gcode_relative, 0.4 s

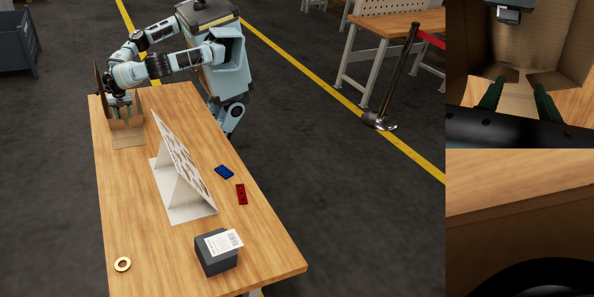R 534 -4 815, 1 0 -100, 0 -100 0, 103. L 511 149 888, -2 1 -100, -100 10 2, 50. Base. Camera 532 1650 1810, -28 -74 -62, -94 33 3

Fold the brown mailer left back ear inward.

T1 G91 G1 X0.0 Y0.0 Z0.0 A0.0 B0.0 C0.0 S104.0
T2 G91 G1 X3.0 Y-0.5 Z-6.7 A-0.7 B-8.6 C0.0 S46.0
